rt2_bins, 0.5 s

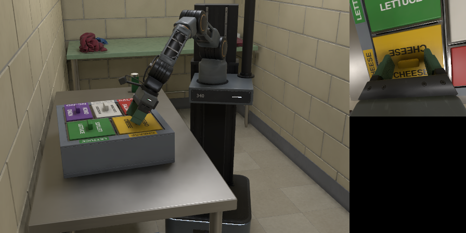R 669 -248 149, 23 -49 -84, -90 -43 0, 71. Base. Camera 1976 93 639, -93 -14 -34, -14 99 -1

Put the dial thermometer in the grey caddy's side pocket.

0 108 114 153 130 127 127 63 128 128 128
